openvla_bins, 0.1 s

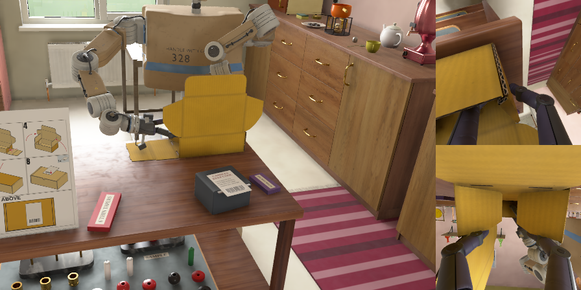R -124 -56 1497, 93 7 35, -29 -44 85, 68, tips 0 -43 146, 0 41 146. L 69 -40 1585, 24 97 -4, 97 -24 8, 4, tips 0 8 143, 0 -13 144. Base. Camera 1497, 6 -89 -44

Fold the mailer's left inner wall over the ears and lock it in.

128 128 128 128 128 128 147 128 128 128 128 128 128 127 127 127 127 128 128 0 128 128 128 128 128 128 128 128 128
